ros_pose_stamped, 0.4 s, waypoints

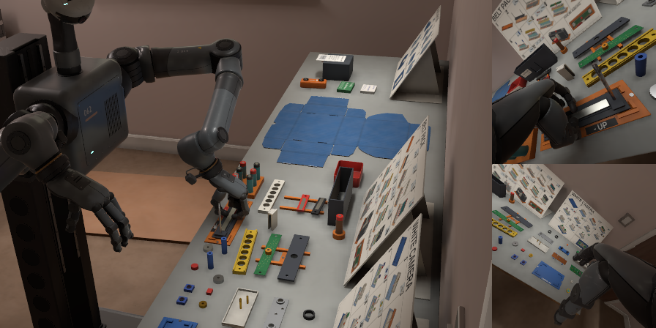R 381 -472 1110, 0 0 -100, 100 0 0, 96, tips 17 -13 122, 29 106 123, 6 107 125, -18 107 121. L 470 18 851, -8 0 -100, -97 -23 8, 2, tips 16 -31 108, 25 -55 109, 6 -45 64, -14 -42 56. Base. Camera 983 -1344 1789, -29 83 -47, 95 31 -3
right_pose: {position: {x: 0.3813, y: -0.4716, z: 1.1096}, orientation: {x: -0.707, y: -0.707, z: 0.000, w: 0.000}}
right_gripper: {position: 0.0960}
right_thumb: {thumb_x: 0.0168, thumb_y: -0.0127, thumb_z: 0.1219}
right_index: {index_x: 0.0291, index_y: 0.1060, index_z: 0.1235}
right_middle: {middle_x: 0.0056, middle_y: 0.1070, middle_z: 0.1246}
right_ring: {ring_x: -0.0180, ring_y: 0.1068, ring_z: 0.1211}
left_pose: {position: {x: 0.4696, y: 0.0185, z: 0.8514}, orientation: {x: 0.785, y: -0.618, z: -0.030, w: 0.026}}
left_gripper: {position: 0.0024}
left_thumb: {thumb_x: 0.0163, thumb_y: -0.0312, thumb_z: 0.1079}
left_index: {index_x: 0.0247, index_y: -0.0553, index_z: 0.1094}
left_middle: {middle_x: 0.0056, middle_y: -0.0449, middle_z: 0.0637}
left_ring: {ring_x: -0.0135, ring_y: -0.0425, ring_z: 0.0564}
base: {forward: 0.0000, left: 0.0000, turn_left: 0.000}

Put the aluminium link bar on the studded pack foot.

right_pose: {position: {x: 0.3814, y: -0.4717, z: 1.1095}, orientation: {x: -0.707, y: -0.707, z: 0.000, w: 0.000}}
left_pose: {position: {x: 0.4697, y: 0.0184, z: 0.8511}, orientation: {x: 0.784, y: -0.619, z: -0.030, w: 0.025}}
left_gripper: {position: 0.0079}
left_thumb: {thumb_x: 0.0163, thumb_y: -0.0270, thumb_z: 0.1078}
left_index: {index_x: 0.0247, index_y: -0.0595, index_z: 0.1094}
left_middle: {middle_x: 0.0056, middle_y: -0.0450, middle_z: 0.0636}
left_ring: {ring_x: -0.0134, ring_y: -0.0425, ring_z: 0.0563}
base: {forward: 0.0002, left: 0.0000, turn_left: 0.000}
